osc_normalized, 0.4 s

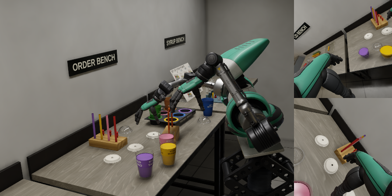R 570 -44 159, 2 -5 -100, 100 7 2, 96, tips 15 -12 123, 21 106 124, 4 106 125, -13 107 122, -28 104 102. L 342 384 367, 0 0 -100, -100 0 0, 96, tips 15 12 123, 21 -106 124, 4 -106 125, -13 -107 122, -28 -104 102. Base. Camera 324 1647 751, 14 -96 -26, -99 -13 -5

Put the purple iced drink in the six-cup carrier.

[0.000, 0.000, 0.000, 0.000, 0.000, 0.000, -1.00, 0.000, 0.000, 0.000, 0.000, 0.000, 0.000, 0.000, 0.000, 0.000, 0.000, 0.000, 0.000, 0.000, 0.000, 0.000, -0.001, 0.002, 0.000, 0.000, 0.000, 0.000, -1.00, 0.000, 0.000, 0.000, 0.000, 0.000, 0.000, 0.000, 0.000, 0.000, 0.000, 0.000, 0.000, 0.000, 0.000, 0.000, -0.243, 0.395, 0.000]
